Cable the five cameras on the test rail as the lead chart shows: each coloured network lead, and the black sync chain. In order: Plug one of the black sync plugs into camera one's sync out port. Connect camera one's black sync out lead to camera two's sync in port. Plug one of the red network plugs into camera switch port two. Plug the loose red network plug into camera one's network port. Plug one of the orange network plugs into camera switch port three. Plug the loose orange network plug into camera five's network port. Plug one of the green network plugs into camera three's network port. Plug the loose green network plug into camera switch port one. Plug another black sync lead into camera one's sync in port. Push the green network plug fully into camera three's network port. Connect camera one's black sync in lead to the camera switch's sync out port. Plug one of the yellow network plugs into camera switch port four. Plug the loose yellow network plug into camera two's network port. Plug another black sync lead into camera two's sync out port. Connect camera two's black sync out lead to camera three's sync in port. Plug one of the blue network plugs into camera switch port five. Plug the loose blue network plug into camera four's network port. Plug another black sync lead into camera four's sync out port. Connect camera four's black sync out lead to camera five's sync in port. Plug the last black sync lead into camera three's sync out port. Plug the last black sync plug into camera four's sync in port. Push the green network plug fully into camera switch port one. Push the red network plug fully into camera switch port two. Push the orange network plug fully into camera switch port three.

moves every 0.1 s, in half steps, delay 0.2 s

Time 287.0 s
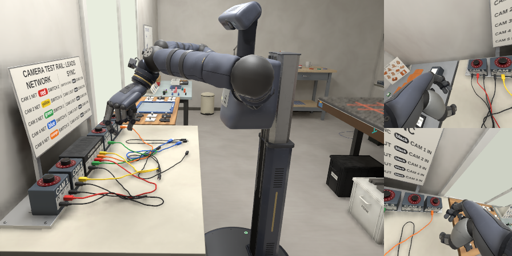C519 R437560621497600494414500552034t515523624i524571625m507571625r490540566l479539560e516520670 L451564446496600505575500566034t515477624i524429625m507428625r490460566l478461560e532519406

L519544556500442500500e414464555
L517542552500442500500e413470563
L515540549502440499500e416482563
L517538548502440499500
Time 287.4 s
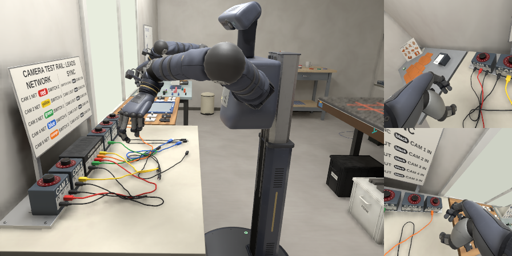C519 R437561621497600494414500552034t515523624i524571625m507571625r490540566l479539560e516520670 L455574458494600503546500589034t515477624i524429625m507428625r490460566l478461560e516512415

L517538548502440499500
L516538546500438500500
L515538544500438500500
L515536544502440499500e452518551
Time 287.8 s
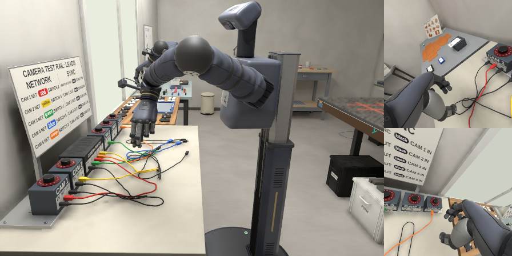C519 R437561621497600494414500552034t515523624i524571625m507571625r490540566l479539560e516520670 L458583469493600500503500600034t515477624i524429625m507428625r490460566l478461560e499511428

L515536544502440499500e459520547
L515536544500438500500e464522542
L516538546500438500500
L516538546502440499500
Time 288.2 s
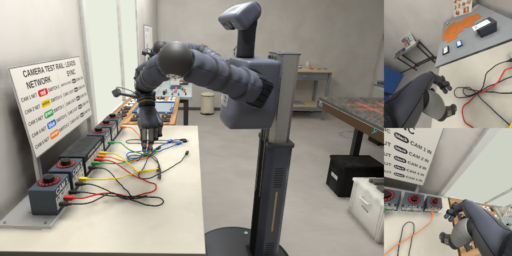C519 R437561621497600494414500552034t515523624i524571625m507571625r490540566l479539560e516520670 L461591478493600497459500591034t515477624i524429625m507428625r490460566l478461560e488515439

L516538546502440499500
L516538546500440500500
L517540548500442500500
L518542550503444501500
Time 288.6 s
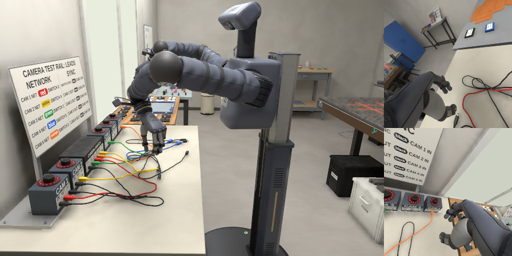C519 R437561621497600494414500552034t515523624i524571625m507571625r490540566l479539560e516520670 L465599488496600494423500563034t515477624i524429625m507428625r490460566l478461560e482521447

L516546551503444501500
L514550543500450500500
L511554533500458500500
L507556517503472501500
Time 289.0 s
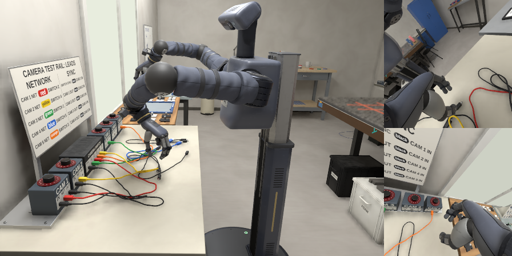C519 R437561621497600494414500552034t515523624i524571625m507571625r490540566l479539560e516520670 L468608499498600493403500525034t515477624i524429625m507428625r490460566l478461560e479529450

L503554505503486501500e496526505
L502544499
L500530500
L500514500
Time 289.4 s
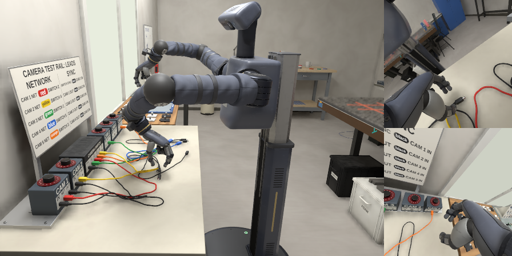C519 R437560621497600494414500552034t515523624i524571625m507571625r490540566l479539560e516520670 L470620504500600493400500503034t515477624i524429625m507428625r490460566l478461560e477536451

hold
hold
L499512498500502500500t500496500i500503500m500505500
L496526497500504500500t500495500i500504500
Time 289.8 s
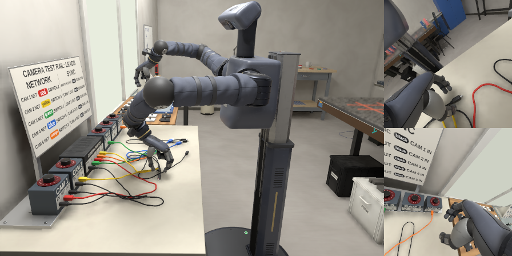C519 R437561621497600494414500552034t515523624i524571625m507571625r490540566l479539560e516520670 L470624504500600493400500503034t515477624i524429625m507428625r490460566l478461560e477538452

L496532497m500505500
L499528498t500496500i500504500m500503500
L502520499t500497499i500501500m500502499
L500512500t501489497i499504499m499506498r500499498l500500498
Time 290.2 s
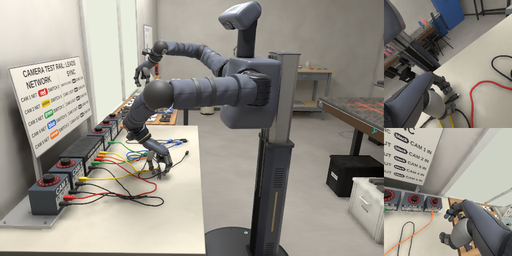C519 R437561621497600494414500552034t515523624i524571625m507571625r490540566l479539560e516520670 L469628503500600493400500505026t515473624i524432625m507433625r490460566l478461560e476541453

Lt500498499i500501500m500502499r500499500l501500500
Lt500493498i500503499m500504499r500500499l501500499
Lt501490497i500505499m500505499r500500497l501500497
Lt501489497i499506499r500500497l501500497
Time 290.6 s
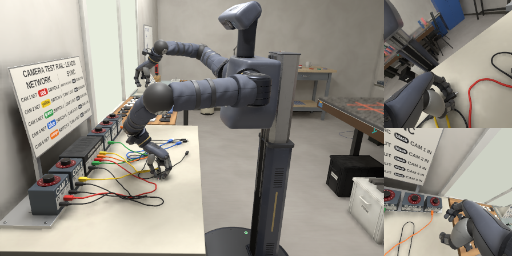C519 R437560621497600494414500552034t515523624i524571625m507571625r490540566l479539560e516520670 L470631503500600493400500505014t516466623i523435625m506438624r490459565l479461559e476543454

Lt500496500i500502500m500502500r500500497
Lt499500501i500501500m500501500r500500497l500500498
Lt500492498i500505499m500505499l500500498
Lt502479491i499511497m499511496r500499497l500500498
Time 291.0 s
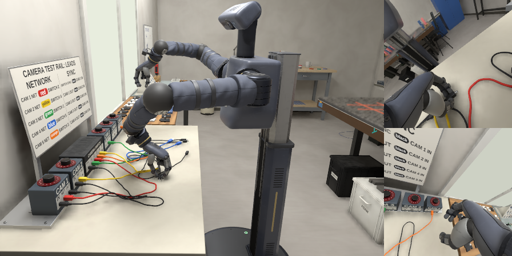C519 R437561621497600494414500552034t515523624i524571625m507571625r490540566l479539560e516520670 L470631503500600493400500505009t516463622i523438624m506440624r490460562l479461556e476543454

Lt504470484i498515494m499515492l500499498
Lr500499498l500499498
L500492500t503470484i497517493m499517492r499499498
L500472500l500499498
